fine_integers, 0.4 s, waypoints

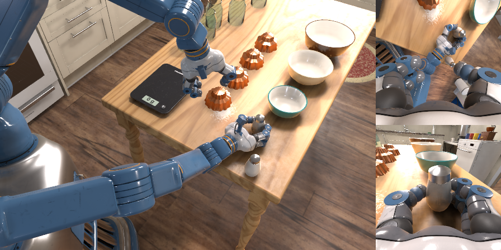R 751 138 790, 88 46 -11, 47 -88 0, 36, tips 0 -30 115, 17 26 117, -15 31 118. L 590 144 997, 31 -2 -95, 94 -18 31, 49, tips 0 36 108, 15 -36 110, -15 -36 110. Camera 426 -432 1564, 11 62 -78, 98 -18 -1
75134,13825,78981,-20604,-5066,-18525,3596,0,-2960,11546,1678,2646,11680,-1460,3146,11773,58978,14427,99662,22326,18642,3368,4949,0,3647,10827,1543,-3568,11009,-1542,-3555,10986

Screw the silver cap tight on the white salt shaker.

75119,13847,79035,-20602,-5004,-18492,2327,0,-3061,11546,1707,2636,11669,-1426,3159,11777,58981,14432,99635,22348,18651,3341,4958,0,3672,10806,1539,-3601,11007,-1533,-3542,10994
